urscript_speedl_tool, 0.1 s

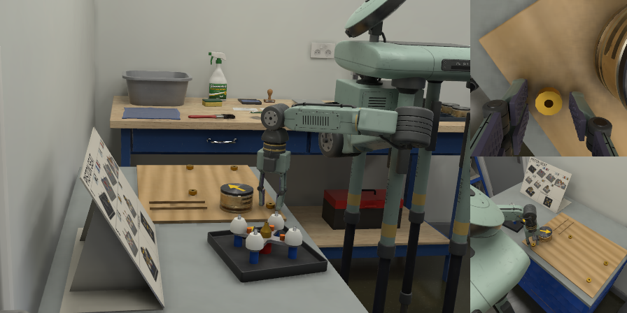R 129 533 1556, 0 100 1, -94 0 35, 40. Base. Camera 1415, 1 25 97, 100 -5 0

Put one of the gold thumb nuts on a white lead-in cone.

speedl(in_tool([0.003, 0.000, 0.005, 0.00, 0.00, 0.00]), a=5)
rq_move(224)
set_base([0.000, 0.000, 0.00])
